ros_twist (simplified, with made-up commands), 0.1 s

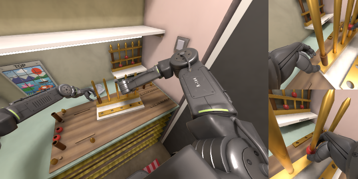R 604 -223 127, 44 18 -88, 39 -92 1, 27, tips 11 19 104, 20 58 105, 5 58 105, -8 36 47, -18 35 42. L 652 15 117, -19 -37 -91, -87 50 -2, 33, tips 13 -16 104, 20 -62 105, 6 -62 105, -8 -34 55, -18 -33 50. Base. Camera 130 -39 591, 66 -34 -67, -46 -89 0

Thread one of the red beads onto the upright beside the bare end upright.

right_twist: {linear: {x: -0.002, y: -0.004, z: -0.082}, angular: {x: 0.00, y: 0.00, z: 0.00}}
right_gripper: {position: 0.012}
right_thumb: {thumb_x: 0.000, thumb_y: 0.000, thumb_z: 0.000}
right_index: {index_x: 0.000, index_y: 0.000, index_z: 0.000}
right_middle: {middle_x: 0.000, middle_y: 0.000, middle_z: 0.000}
right_ring: {ring_x: 0.000, ring_y: 0.000, ring_z: 0.000}
right_little: {little_x: 0.000, little_y: 0.000, little_z: 0.000}
left_twist: {linear: {x: 0.000, y: 0.000, z: 0.000}, angular: {x: 0.00, y: 0.00, z: 0.00}}
left_gripper: {position: 0.033}
left_thumb: {thumb_x: 0.000, thumb_y: 0.000, thumb_z: 0.000}
left_index: {index_x: 0.000, index_y: 0.000, index_z: 0.000}
left_middle: {middle_x: 0.000, middle_y: 0.000, middle_z: 0.000}
left_ring: {ring_x: 0.000, ring_y: 0.000, ring_z: 0.000}
left_little: {little_x: 0.000, little_y: 0.000, little_z: 0.000}
cmd_vel: {linear: {x: 0.000, y: 0.000}, angular: {z: 0.00}}
